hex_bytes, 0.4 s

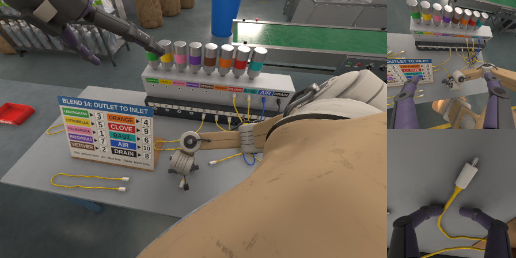R -45 702 299, -4 96 29, -99 0 -14, 28, tips 0 -23 130, 0 21 130. L -132 149 289, 33 82 48, 94 -25 -22, 126, tips 0 75 146, 0 -74 147. Base. Head -45 52. Camera 703, 0 79 61, 100 0 0

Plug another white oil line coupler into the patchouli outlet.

77F82A65A7E28057F7C8B80080D801800800800800800800800800800000800800800800800800800800800800800
